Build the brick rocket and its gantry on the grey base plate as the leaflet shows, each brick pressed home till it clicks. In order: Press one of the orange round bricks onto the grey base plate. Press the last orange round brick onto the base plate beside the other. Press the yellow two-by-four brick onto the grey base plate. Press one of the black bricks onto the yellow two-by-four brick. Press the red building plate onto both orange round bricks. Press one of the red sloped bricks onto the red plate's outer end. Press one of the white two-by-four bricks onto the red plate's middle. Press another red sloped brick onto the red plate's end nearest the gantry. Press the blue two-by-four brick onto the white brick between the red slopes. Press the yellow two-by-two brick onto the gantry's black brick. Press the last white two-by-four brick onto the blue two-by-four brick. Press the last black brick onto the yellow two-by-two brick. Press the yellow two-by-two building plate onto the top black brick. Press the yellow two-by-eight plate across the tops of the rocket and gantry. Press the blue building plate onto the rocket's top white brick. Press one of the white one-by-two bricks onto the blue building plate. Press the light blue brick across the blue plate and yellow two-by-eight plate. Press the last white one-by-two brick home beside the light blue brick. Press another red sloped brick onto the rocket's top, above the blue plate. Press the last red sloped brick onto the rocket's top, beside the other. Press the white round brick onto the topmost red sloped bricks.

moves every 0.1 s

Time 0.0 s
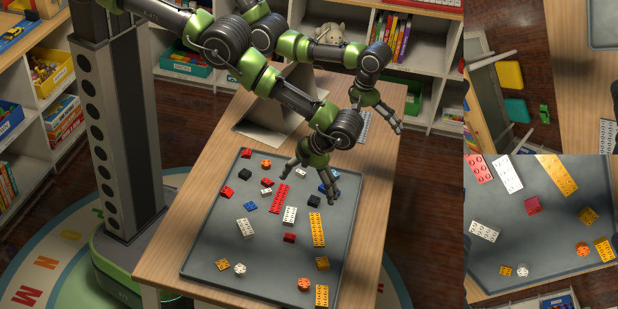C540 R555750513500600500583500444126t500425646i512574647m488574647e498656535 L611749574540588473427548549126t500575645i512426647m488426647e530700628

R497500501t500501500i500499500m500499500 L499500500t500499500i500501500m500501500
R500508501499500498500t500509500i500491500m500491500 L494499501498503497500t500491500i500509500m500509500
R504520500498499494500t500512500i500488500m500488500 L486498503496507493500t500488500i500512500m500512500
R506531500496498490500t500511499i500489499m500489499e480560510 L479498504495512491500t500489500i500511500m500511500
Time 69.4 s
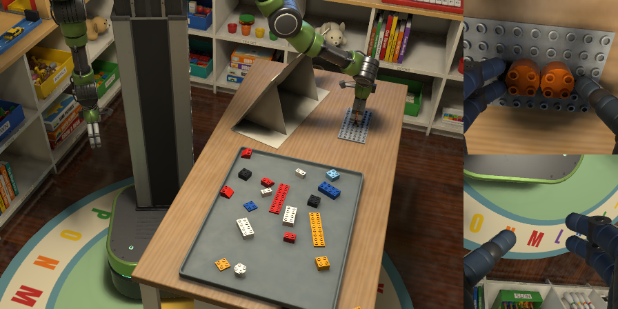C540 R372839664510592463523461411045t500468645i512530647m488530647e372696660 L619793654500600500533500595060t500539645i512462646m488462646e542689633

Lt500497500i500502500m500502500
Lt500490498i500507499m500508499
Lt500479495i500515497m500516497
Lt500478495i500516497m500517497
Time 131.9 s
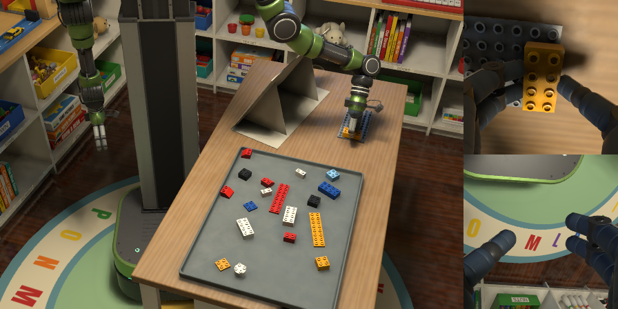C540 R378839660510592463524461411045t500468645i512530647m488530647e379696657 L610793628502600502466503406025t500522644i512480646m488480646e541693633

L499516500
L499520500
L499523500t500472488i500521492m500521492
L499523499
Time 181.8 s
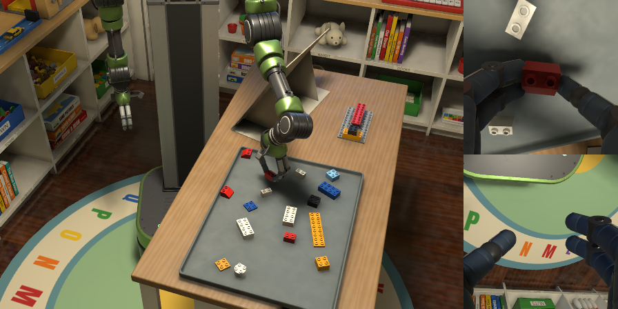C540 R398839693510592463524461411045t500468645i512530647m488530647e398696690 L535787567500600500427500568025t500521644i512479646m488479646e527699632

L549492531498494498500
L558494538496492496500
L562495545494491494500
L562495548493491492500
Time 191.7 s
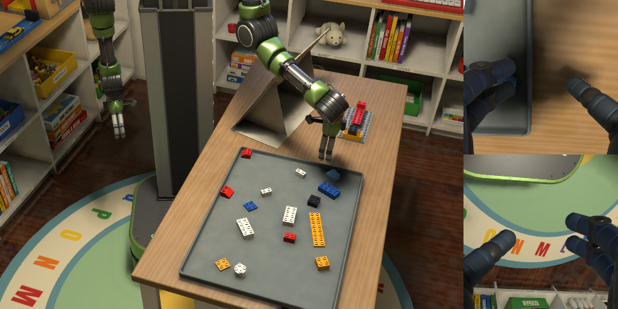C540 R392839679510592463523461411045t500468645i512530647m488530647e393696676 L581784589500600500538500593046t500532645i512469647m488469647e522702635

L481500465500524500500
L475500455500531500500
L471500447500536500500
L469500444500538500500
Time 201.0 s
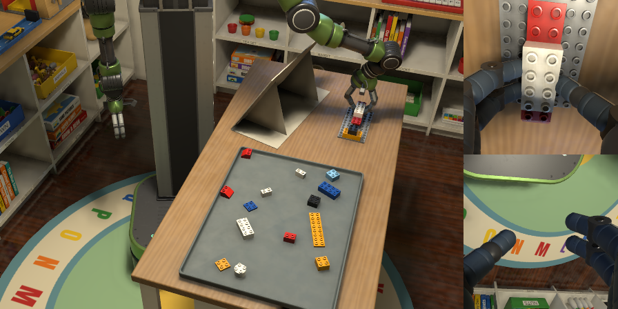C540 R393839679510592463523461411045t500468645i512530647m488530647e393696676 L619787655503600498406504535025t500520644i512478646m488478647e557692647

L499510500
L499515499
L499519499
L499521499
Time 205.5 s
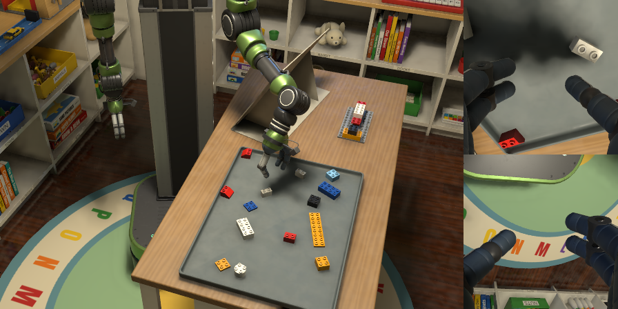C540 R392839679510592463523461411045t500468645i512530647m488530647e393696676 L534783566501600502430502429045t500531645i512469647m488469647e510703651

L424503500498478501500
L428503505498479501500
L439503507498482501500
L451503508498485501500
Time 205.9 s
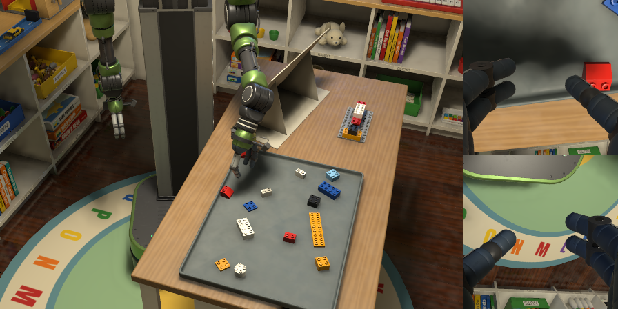C540 R392839679510592463523461411045t500468645i512530647m488530647e393696676 L511783568501600501447501415045t500531645i512469647m488469647e510702663

L469503506
L484502503
L494502501499498501500
hold
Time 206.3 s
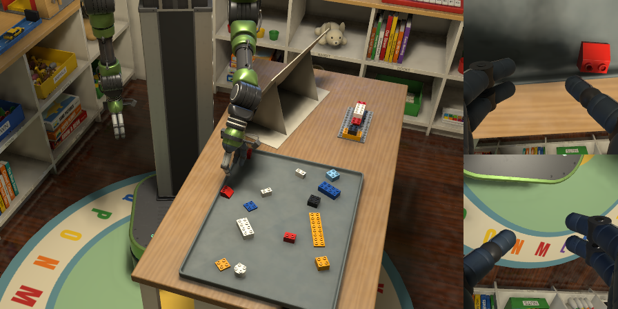C540 R392839679510592463523461411045t500468645i512530647m488530647e393696676 L506783570500600500453500412045t500531645i512469647m488469647e512701667

hold
hold
L500501500 B504498500
B515493500
B527488500
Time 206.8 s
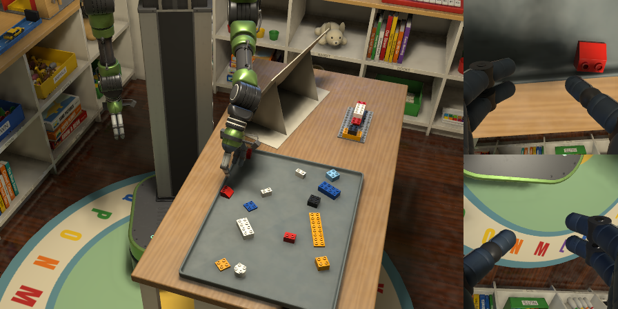C540 R392839677510592462523461411045t500468645i512530647m488530647e392696673 L505783568500600499453499412045t500531645i512469647m488469647e511701664

B533486500
B529487500
B517492500
hold
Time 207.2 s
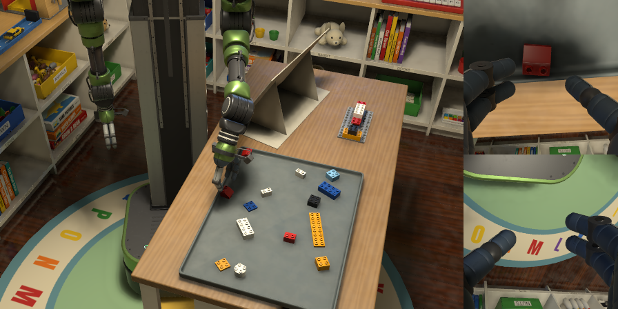C540 R386839663510593464523462410045t500468645i512530647m488530647e387696661 L499784553500600501453501412045t500531645i512469647m488469647e507701652

hold
hold
hold
hold
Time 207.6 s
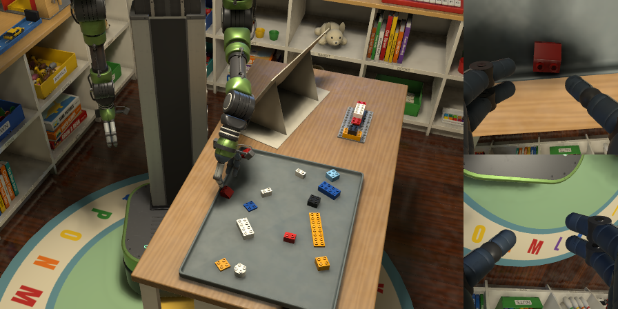C540 R387839666510592462523461411045t500468645i512530647m488530647e388696662 L500783557500600499453499412045t500531645i512469647m488469647e507701653

hold
hold
hold
hold
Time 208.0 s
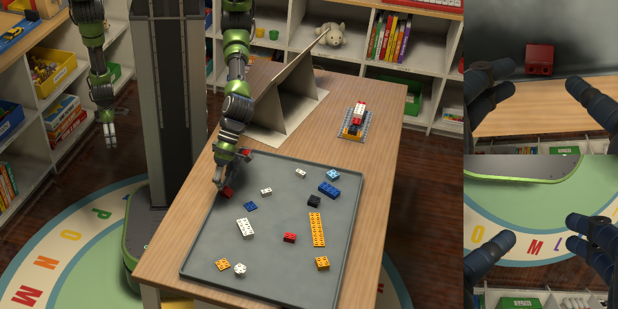C540 R387839664510592463523462411045t500468645i512530647m488530647e388696662 L500784555500600500453500412045t500531645i512469647m488469647e507701652

hold
hold
hold
hold
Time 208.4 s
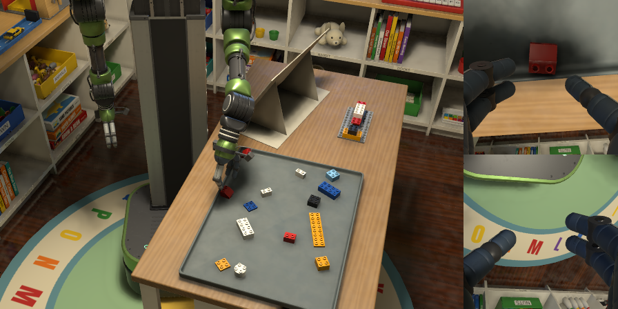C540 R387839665510592463523461411045t500468645i512530647m488530647e388696662 L500783556500600499453500412045t500531645i512469647m488469647e507701653

L501506498
L503509498
L503509499
hold
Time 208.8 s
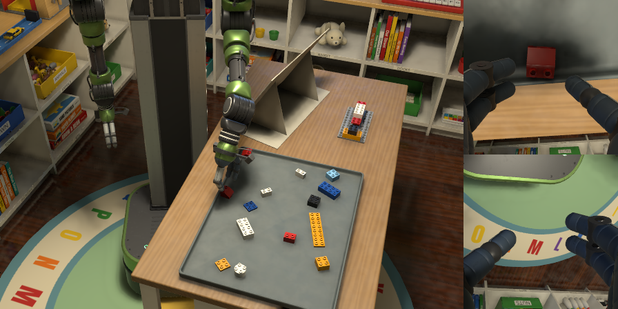C540 R387839665510592463523461411045t500468645i512530647m488530647e388696662 L501785555500600500453500412045t500531645i512469647m488469647e507702652

hold
hold
hold
hold
L500506499501499500500
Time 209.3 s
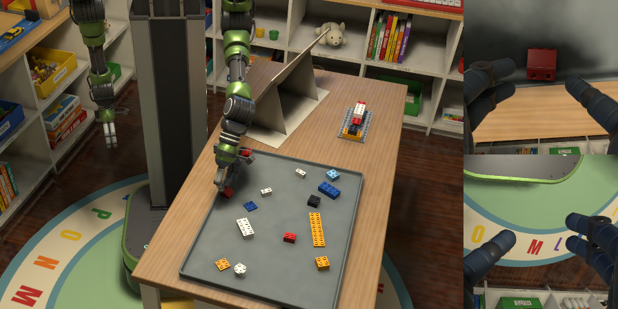C540 R387839665510592463523461411045t500468645i512530647m488530647e388696662 L501786555500600500453500412045t500531645i512469647m488469647e507702651

L501512499501498500500
L501518498
L501522499
L500521499500499500500
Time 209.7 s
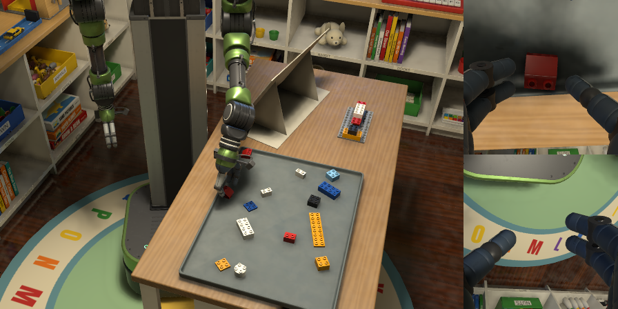C540 R387839665510592463523461411045t500468645i512530647m488530647e388696662 L501791554500600500454500411045t500531645i512469647m488469647e507702649

L500518499t500497501i500505500m500505500
L500513500t500489501i500512500m500513500
L500509500t500488500i500512500m500513500
Lt500488500i500512500m500512500
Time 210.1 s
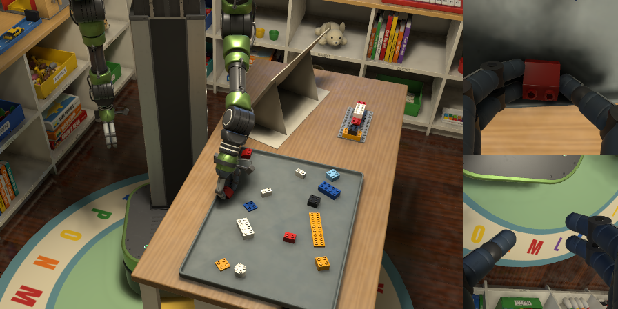C540 R387839665510592463523461411045t500468645i512530647m488530647e388696662 L501795554500600501455500411028t500523646i512478647m488478647e507702647

Lt500492497i500506498m500506498
Lt500482492i500514494m500514494
Lt500472485i500522490m500522490
Lt500472486i500522491
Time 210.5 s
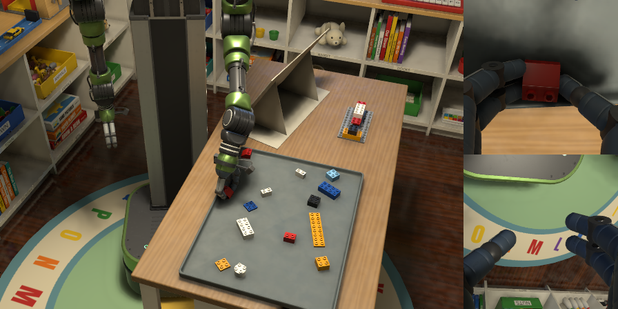C540 R387839665510592463523461411045t500468645i512530647m488530647e388696662 L501795554500600501455500411025t500521645i512479646m488479647e507702647

Lt500472487i500523491m500523491
hold
hold
L501492500
L501482500
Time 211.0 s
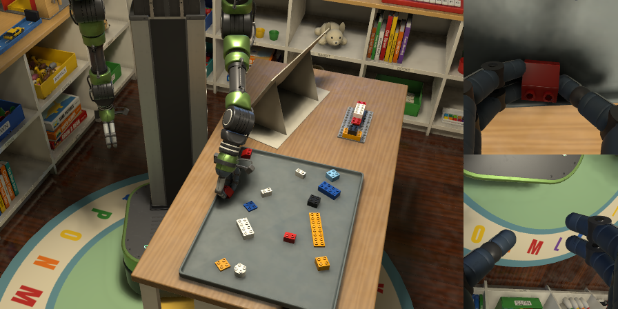C540 R387839665510592463523461411045t500468645i512530647m488530647e388696662 L501794554500600501455500411025t500521644i512479646m488479647e507702647

L505475501500502500500
L512475503500504500500
L526481507500509500500
L541488511500513500500
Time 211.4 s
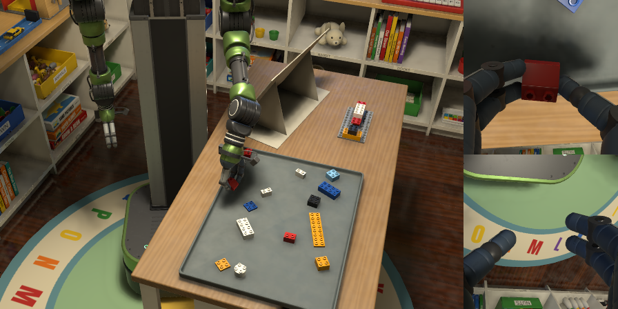C540 R387839665510592463523461411045t500468645i512530647m488530647e388696662 L506786556500600500450500414025t500521644i512479646m488479647e505702651

L556493516500518500500
L565496520501521500500
L571496524501523499500
L573497528501524499500
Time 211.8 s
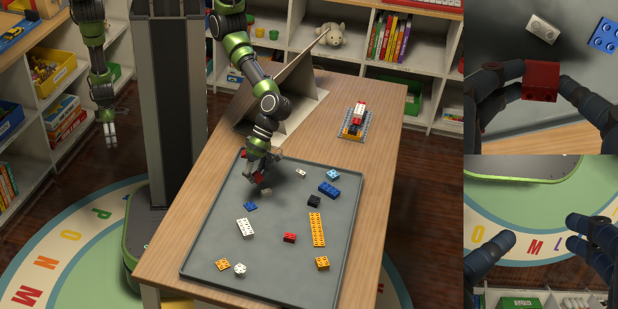C540 R387839665510592463523461411045t500468645i512530647m488530647e388696662 L527784562500600501431501427025t500521644i512479646m488479647e500702647

L573497533500524499500
L572497536501523499500
L570497539501523499500
L569497541502523499500
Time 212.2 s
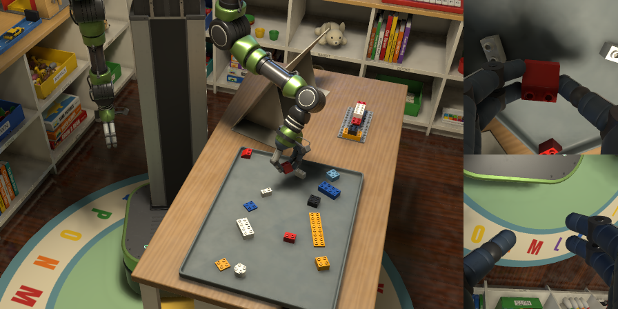C540 R387839665510592463523461411045t500468645i512530647m488530647e388696662 L550783572501600500415501447025t500521644i512479646m488479647e501703637

L567497545502522499500
L566497547502522499500
L563497550502521498500t500473488i500524490m500524490
L561497552502521496500
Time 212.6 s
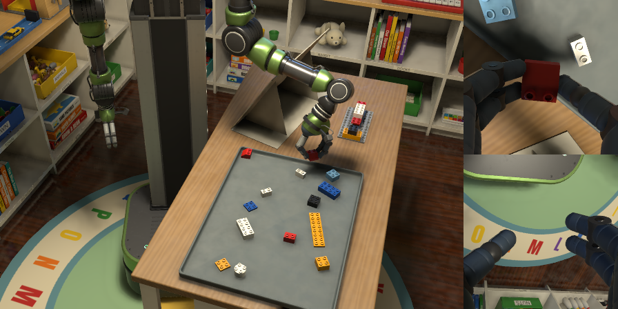C540 R387839665510592463523461411045t500468645i512530647m488530647e388696662 L571782586502600499405502469025t500521644i512479646m488479647e511703630

L558497555502519492500
L556497557502519488500
L553497560503519487500
L550497562503521488500
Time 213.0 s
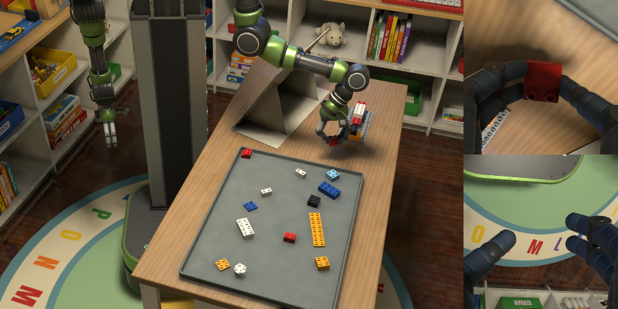C540 R387839665510592463523461411045t500468645i512530647m488530647e388696662 L590780604514599498401513490022t500519644i512480646m488481646e518703629

L548497563504523491500
L546497565505525495500
L544497566505525499500
L540497565505524504500
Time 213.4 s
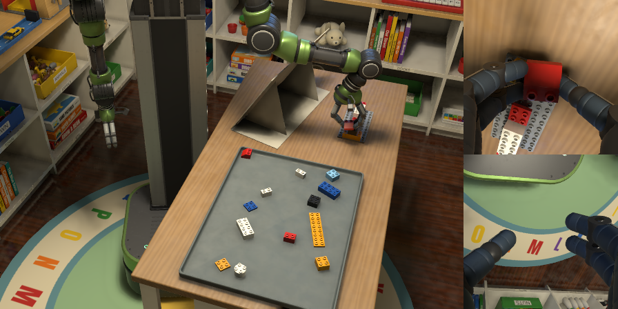C540 R387839665510592463523461411045t500468645i512530647m488530647e388696662 L605779624518598496403518517022t500519644i512480646m488481646e528701630

L534498560505520508500
L528499551504515510500
L520505538504510510500
L513510524503506508500
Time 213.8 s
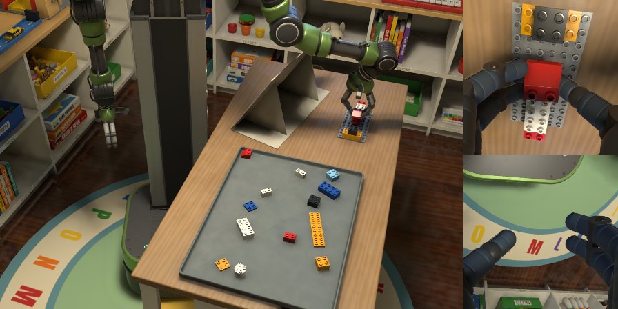C540 R387839665510592463523461411045t500468645i512530647m488530647e388696662 L614780640507600497406507533022t500519644i512480646m488481646e544696633

L506510513
hold
hold
hold
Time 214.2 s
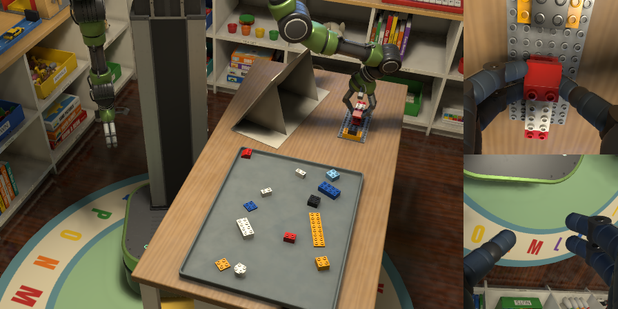C540 R387839665510592463523461411045t500468645i512530647m488530647e388696662 L615782642504600499406504535022t500519644i512480646m488481646e550693633

hold
L500501501501500500500
L501502502502500500500
L501505502
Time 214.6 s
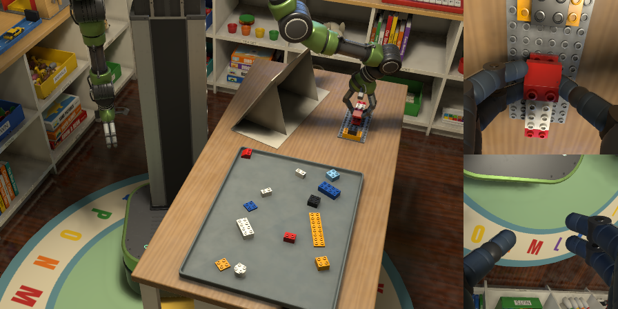C540 R387839665510592463523461411045t500468645i512530647m488530647e388696662 L616782642504600500406504535022t500519644i512480646m488481646e550693633

L500509501
L499513501
L499514500
L500511501
